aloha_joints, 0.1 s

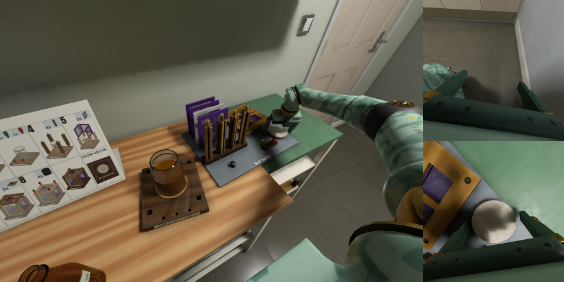R joints 77 64 -84 60 -117 74 1, 533 -583 849, 18 -9 -98, -43 -90 1, 110. L joints -5 26 -55 40 70 -64 17, -97 336 468, -71 -1 -71, 12 98 -13, 110. Torso joints 311. Base. Head -27 44. Camera 150 -37 1350, 64 -32 -70, -45 -89 0
[-0.088, 0.446, -0.955, 0.700, 1.220, -1.112, 0.300, 1.00, 1.337, 1.124, -1.461, 1.042, -2.041, 1.299, 0.023, 1.00, 0.311, 0.000, 0.000, 0.000, -0.465, 0.773]

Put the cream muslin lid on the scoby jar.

[-0.088, 0.446, -0.955, 0.700, 1.220, -1.111, 0.300, 1.00, 1.329, 1.123, -1.460, 1.042, -2.039, 1.289, 0.028, 1.00, 0.311, 0.000, 0.000, 0.000, -0.464, 0.772]
